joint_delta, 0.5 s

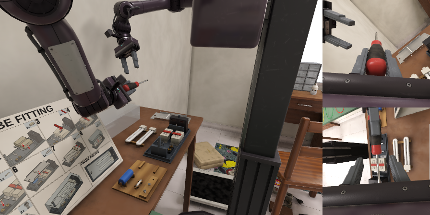R joints 96 30 -107 89 -69 42 -112, 427 -49 336, -46 39 -80, 87 0 -50, 49. L joints 69 48 -131 97 37 42 -167, 389 24 272, 2 -100 -1, -64 -1 -77, 29. Torso joints 918. Base. Camera -16 635 454, 37 -86 -35, -91 -40 2

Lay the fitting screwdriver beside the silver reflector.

R488500502514513479508500 L499498501500500499500491 B500500500
